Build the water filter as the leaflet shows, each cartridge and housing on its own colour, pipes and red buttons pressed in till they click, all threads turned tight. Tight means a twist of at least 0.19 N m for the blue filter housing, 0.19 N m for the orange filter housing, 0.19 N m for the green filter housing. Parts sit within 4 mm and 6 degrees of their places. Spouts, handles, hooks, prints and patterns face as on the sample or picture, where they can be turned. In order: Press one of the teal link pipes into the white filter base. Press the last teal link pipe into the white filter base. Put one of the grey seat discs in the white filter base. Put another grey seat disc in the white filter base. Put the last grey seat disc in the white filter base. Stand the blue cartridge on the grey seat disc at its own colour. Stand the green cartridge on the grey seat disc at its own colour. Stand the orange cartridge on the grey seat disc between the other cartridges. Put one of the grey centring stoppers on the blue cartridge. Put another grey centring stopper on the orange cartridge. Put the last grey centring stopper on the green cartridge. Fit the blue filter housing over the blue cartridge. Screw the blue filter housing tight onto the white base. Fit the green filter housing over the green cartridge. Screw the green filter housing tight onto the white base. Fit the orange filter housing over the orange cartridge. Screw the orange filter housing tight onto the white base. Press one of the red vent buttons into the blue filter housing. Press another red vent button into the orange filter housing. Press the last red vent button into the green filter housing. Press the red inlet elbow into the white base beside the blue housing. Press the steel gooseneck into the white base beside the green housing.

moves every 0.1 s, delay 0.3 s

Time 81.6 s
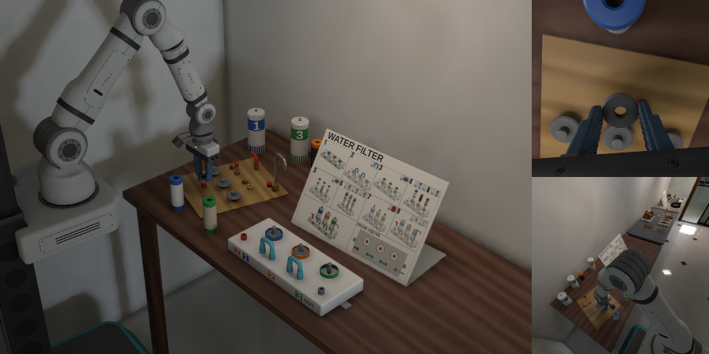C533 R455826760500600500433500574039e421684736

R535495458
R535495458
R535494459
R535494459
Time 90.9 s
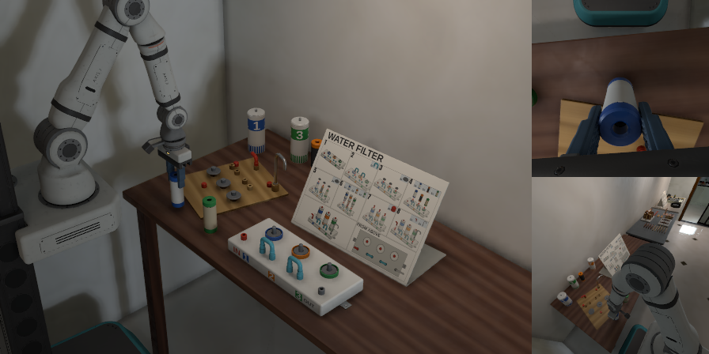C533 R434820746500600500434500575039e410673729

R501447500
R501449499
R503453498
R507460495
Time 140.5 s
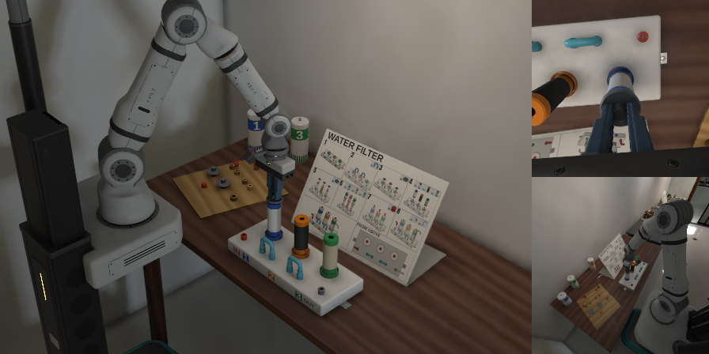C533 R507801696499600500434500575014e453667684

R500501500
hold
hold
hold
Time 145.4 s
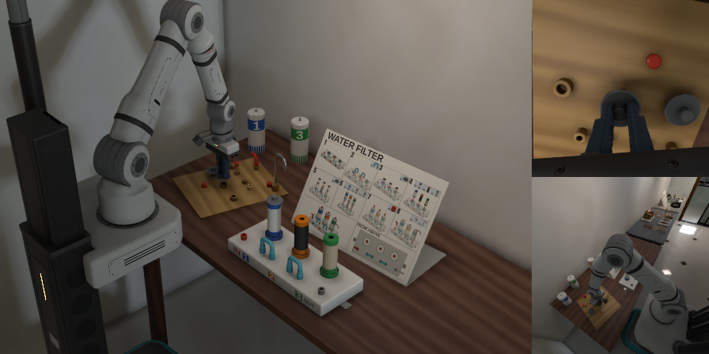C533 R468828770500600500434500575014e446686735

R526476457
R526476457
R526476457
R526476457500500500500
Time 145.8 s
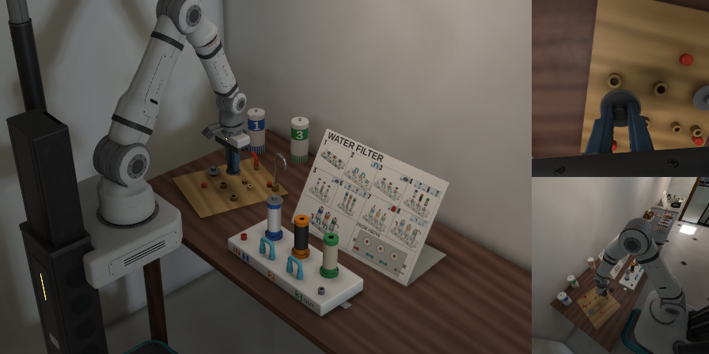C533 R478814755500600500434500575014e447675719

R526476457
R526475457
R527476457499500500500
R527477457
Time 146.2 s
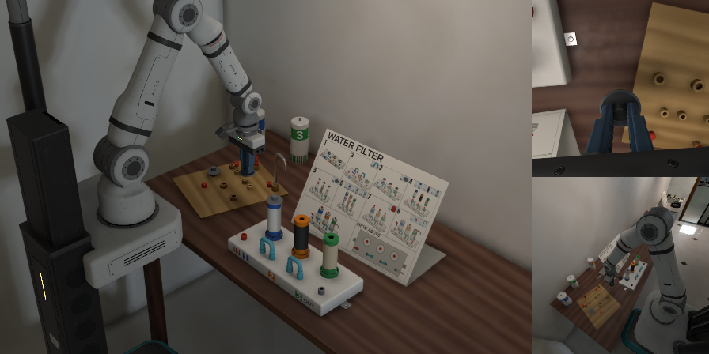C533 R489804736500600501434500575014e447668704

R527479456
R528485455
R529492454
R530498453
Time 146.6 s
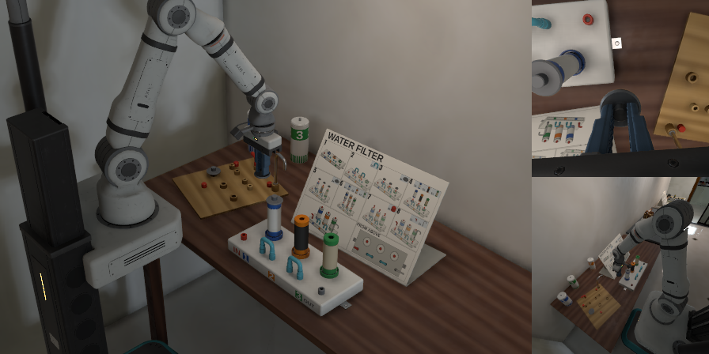C533 R500793717500600501433499575014e445664691

R530502452
R530504453
R528505456
R522505466
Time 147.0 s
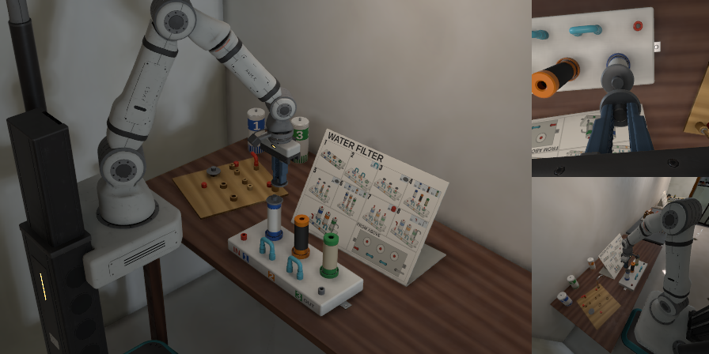C533 R512789697500600501433500575014e448664683

R515505476500500500500
R508503488
R503501496
hold
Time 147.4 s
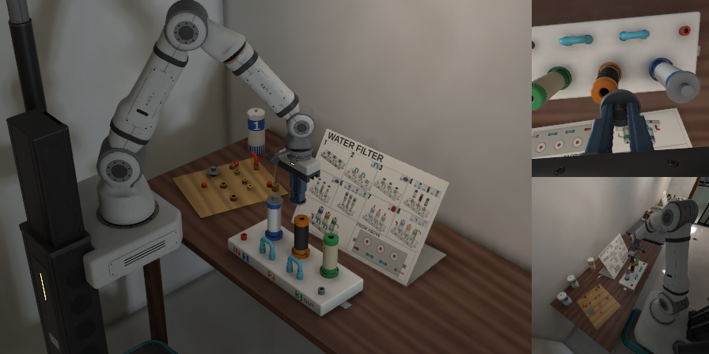C533 R523791678500600500434500575014e456668676

hold
R500505500
R500510500
R500512500
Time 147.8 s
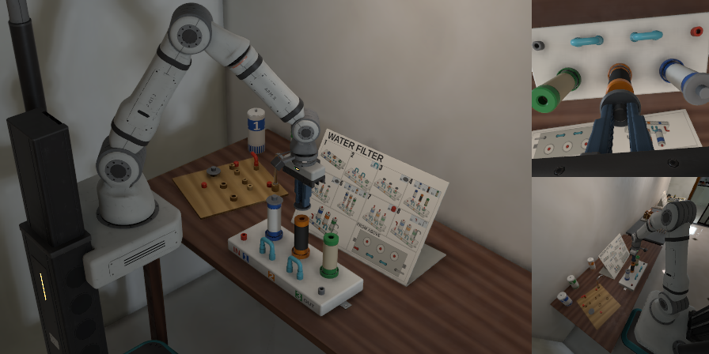C533 R525791675500600500433500575014e458669675

R500512499
R500514499
R500516500
R500512500
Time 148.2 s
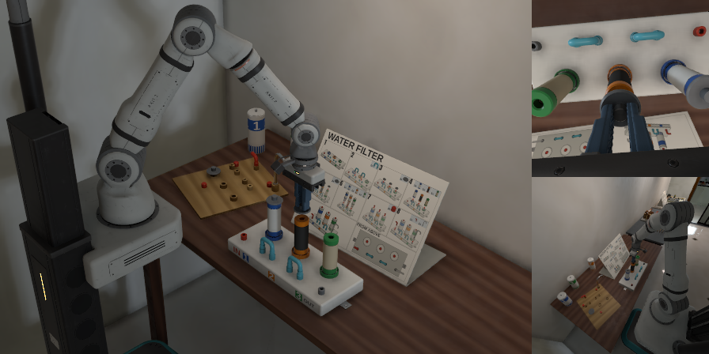C533 R525795675500600500433500575014e460670675

R500506500500500500520
R499502500
hold
hold
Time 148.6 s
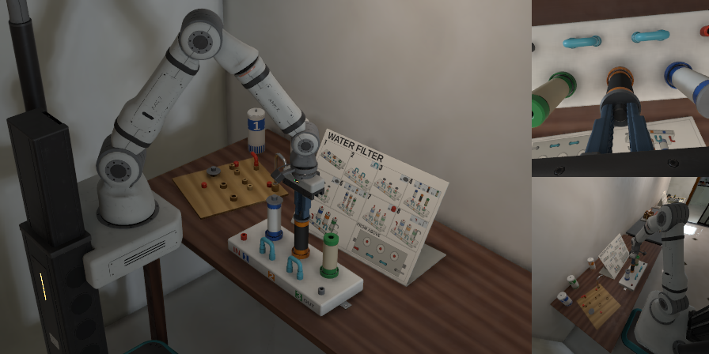C533 R525801675500600500434500575014e464673675

hold
hold
hold
hold
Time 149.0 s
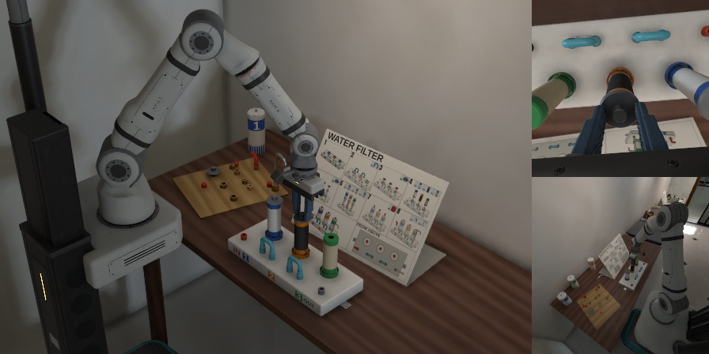C533 R525802675500600500434500575034e464673675

R500490501
R498480503
R494476509
R489479518
R483488530
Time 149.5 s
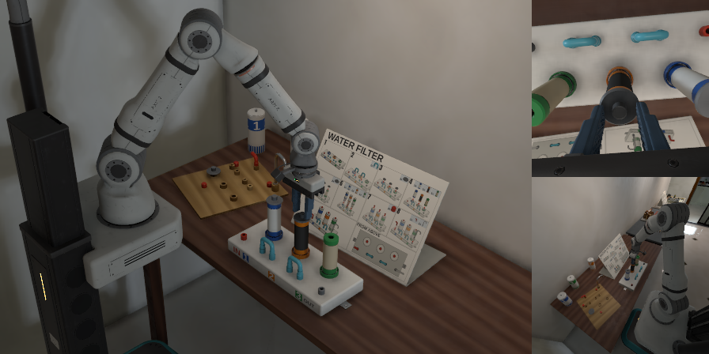C533 R525799675500600500434500575034e463672675

R476497540
R473502545
R473504545
R473506545
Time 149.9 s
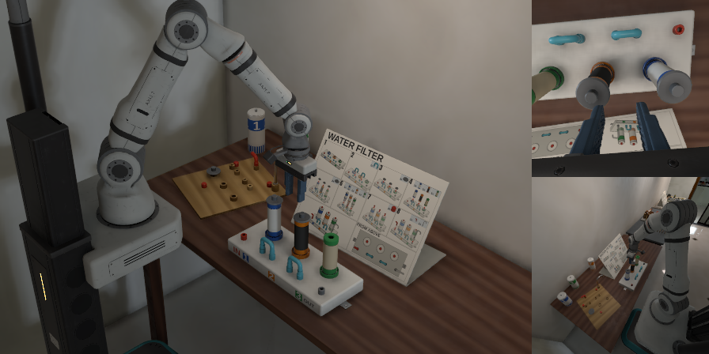C533 R519792685500600500433500575034e455667678

R473507546500500500500
R474510546
R474513545
R474515544
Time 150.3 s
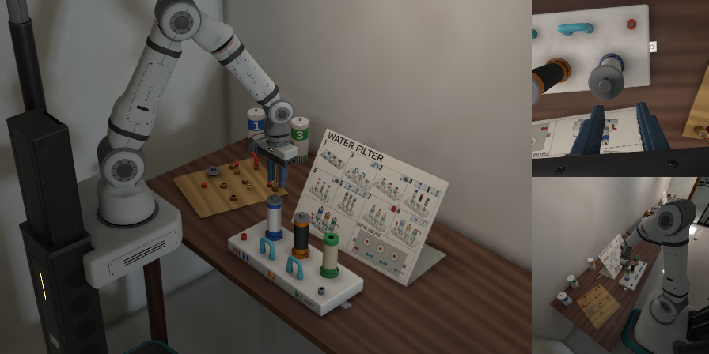C533 R507794705500600500434500575034e449665686

R474515544
R474516544
R474516544
R474516545
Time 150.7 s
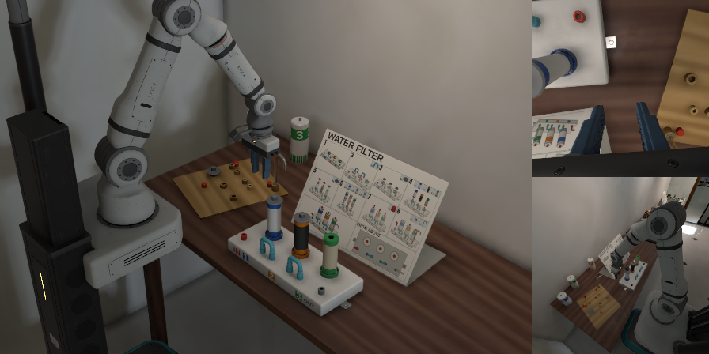C533 R496799725500600500434500575034e447666696

R475515545
R475515545
R474516545
R474516545
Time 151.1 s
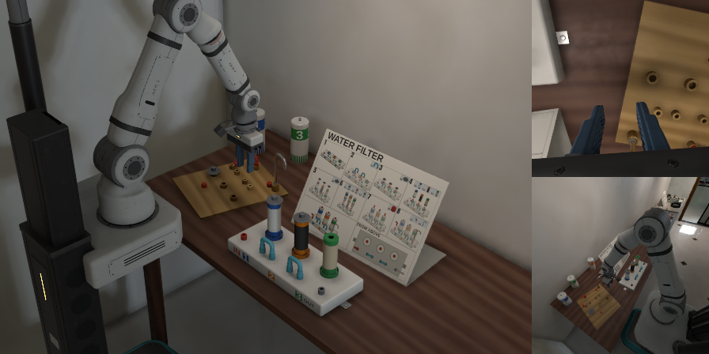C533 R485806744500600500433500575034e447670708

R474516545
R475516544
R475517544500500500500
R476519542
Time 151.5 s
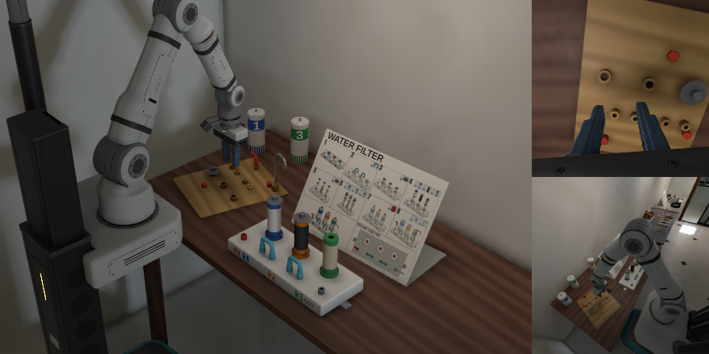C533 R473813764500600500434500575034e444675722

R478521538
R484519529501500500500
R489514519
R494508509
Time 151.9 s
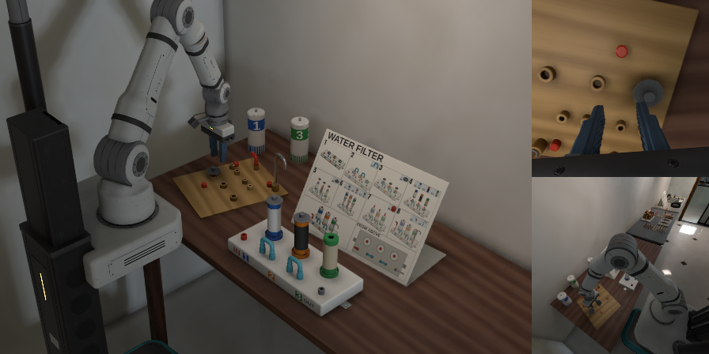C533 R462821783500600499433500575034e440683736

hold
hold
hold
hold
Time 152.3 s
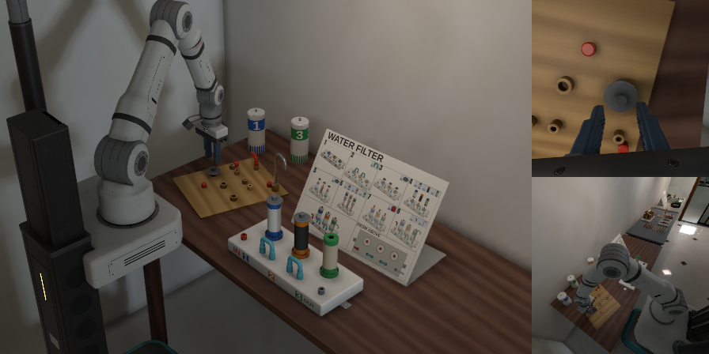C533 R458826790500600500434500575034e438690743

R500509500
R500518501
R500521501
R500518500500500500466
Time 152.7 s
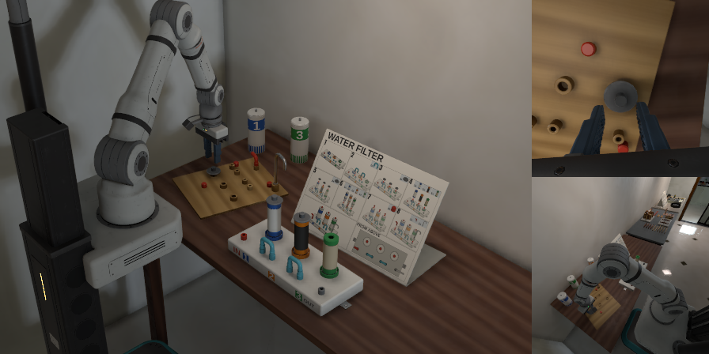C533 R458827790500600500433500575034e438690743

R500512499
R500505500
R500501500
R500500500
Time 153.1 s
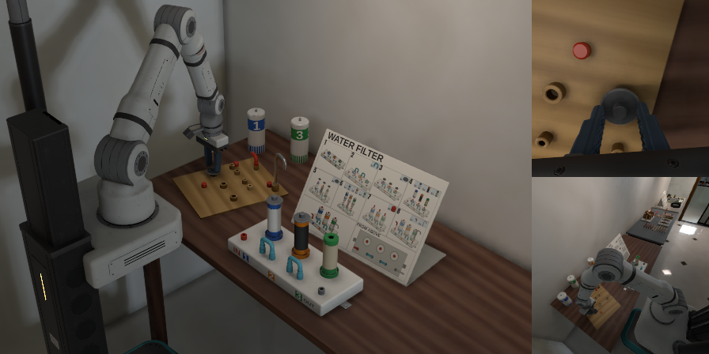C533 R458835790500600500434500575032e440695747

hold
hold
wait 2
R500490499
R502479498
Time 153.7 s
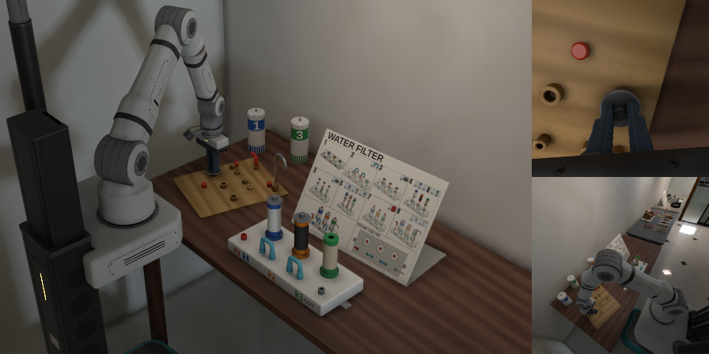C533 R458836790500600500434500575014e440696748

R506469491
R511466482
R518469470
R524475461
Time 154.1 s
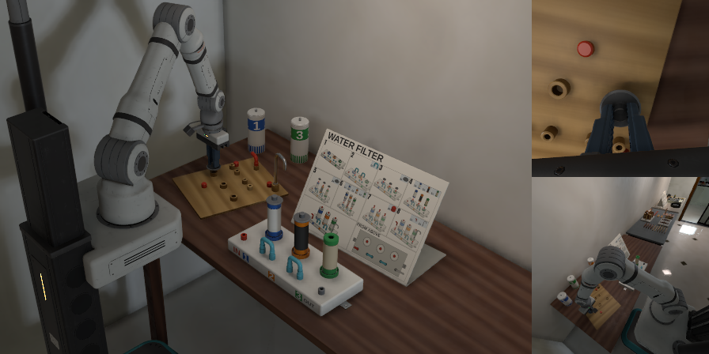C533 R459830789500600500433500575014e439693746

R527479457
R527481456
R527481456
R528481456
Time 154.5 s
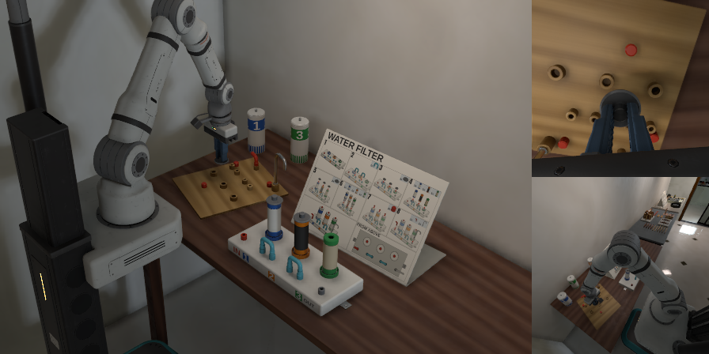C533 R467817775500600501434499575014e441682733

R528481457
R527481457
R527481456
R528481456
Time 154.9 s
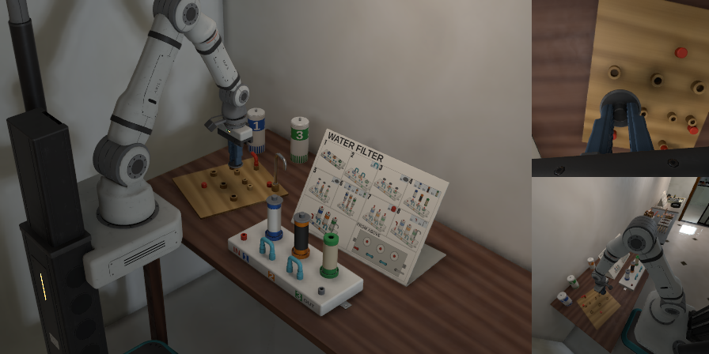C533 R480809756500600500433499575014e445674718

R528481457
R527481457
R527481457
R528481457
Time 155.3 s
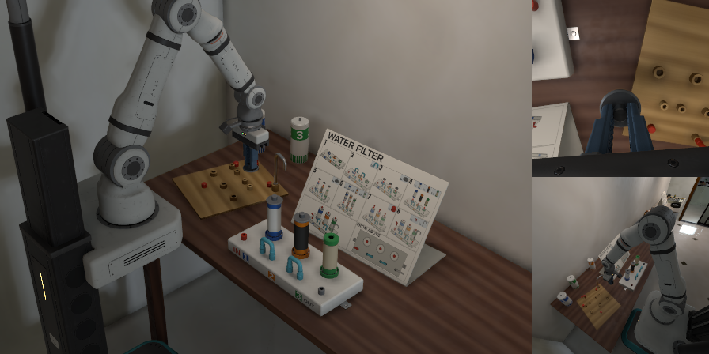C533 R492801737500600500433500575014e446668705

R529482456
R529484456
R529490455
R530495454
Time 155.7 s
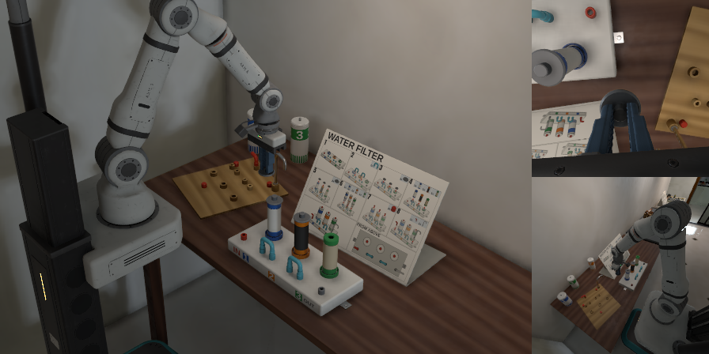C533 R503792718500600500433500575014e446665693

R530499454500500500500
R531501454
R531501454
R530501454
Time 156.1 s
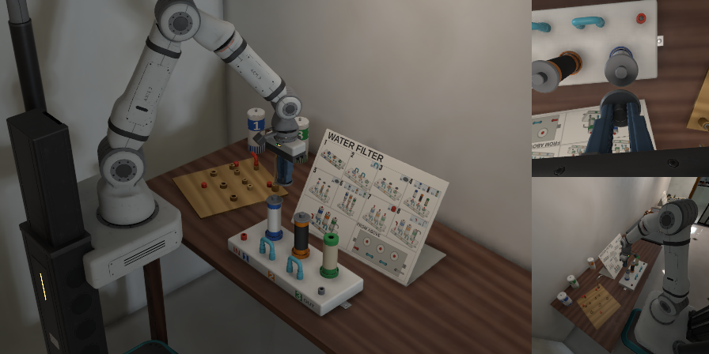C533 R516788698500600500433500575014e449665684

R530501454
R530501454
R529502455
R527504458
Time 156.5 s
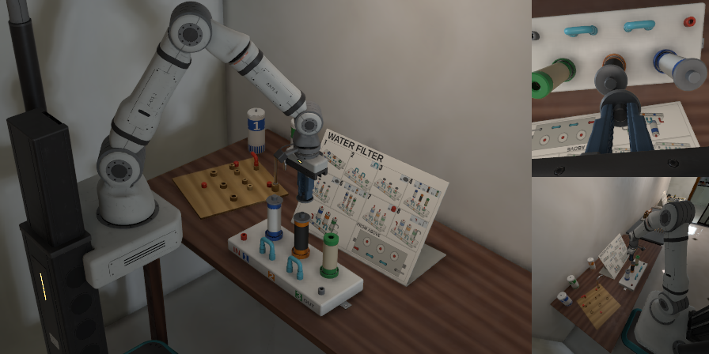C533 R529789677500600501433500575014e457669677

R521505467
R515505477
R508503489
hold
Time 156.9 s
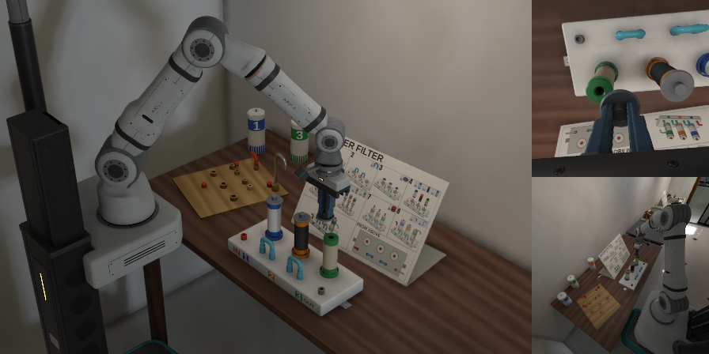C533 R541790658500600500433500575014e466675668

R500500500
hold
hold
R499504500
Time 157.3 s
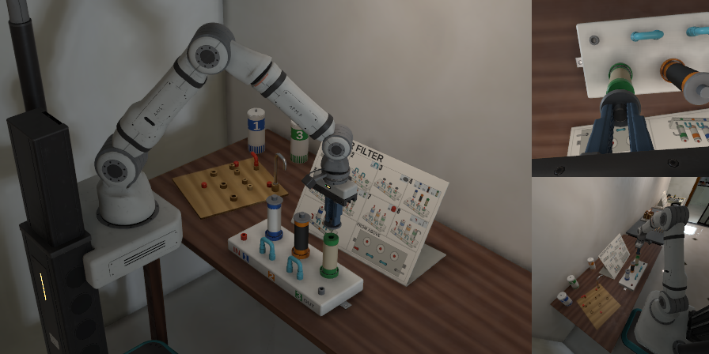C533 R544791654500600500433500575014e470677665

R499509500
R499512499
R499513499
R499515500
R500516500
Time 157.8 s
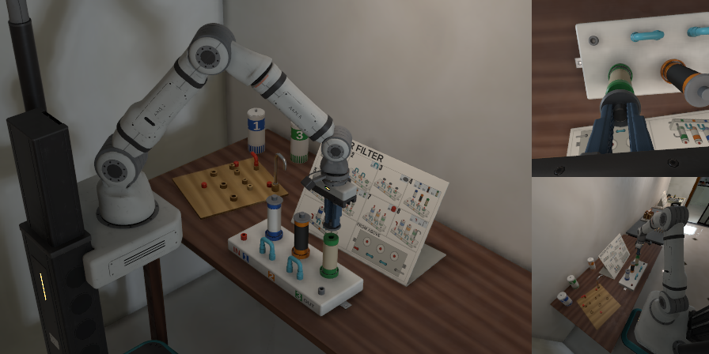C533 R543793654500600500433500575014e470678665

R500512500
R500506500500500500520
hold
R500501500
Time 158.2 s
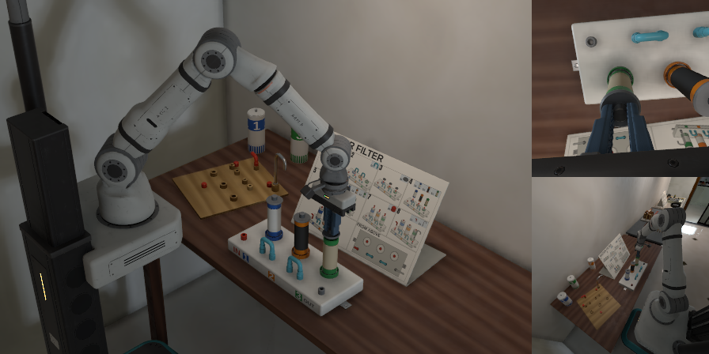C533 R543800654500600500433500575014e473680665

hold
hold
hold
hold
